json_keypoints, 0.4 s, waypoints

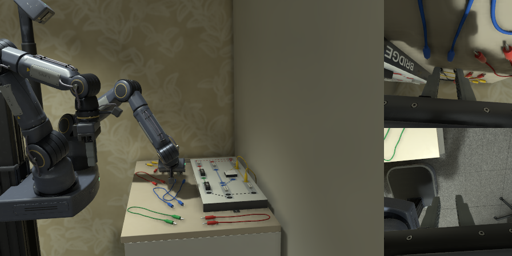R 248 -392 1067, 1 0 -100, 0 -100 0, 25. L 504 101 845, 12 75 -65, -99 15 0, 25. Base. Camera 463 -1474 1371, 8 98 -20, 100 -9 -3
{"right": {"points": [246.7, -391.9, 1186.6, 247.9, -369.8, 1066.5, 247.9, -414.8, 1066.7]}, "left": {"points": [489.6, 10.5, 922.7, 481.6, 104.5, 845.1, 526.0, 97.5, 845.2]}, "base": [0.0, 0.0, 0.000]}

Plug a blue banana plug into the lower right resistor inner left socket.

{"right": {"points": [246.8, -391.8, 1186.6, 247.9, -369.7, 1066.5, 248.0, -414.7, 1066.7]}, "left": {"points": [486.9, 11.7, 892.0, 478.8, 105.8, 814.7, 523.3, 99.3, 815.2]}, "base": [-0.1, 0.2, 0.000]}
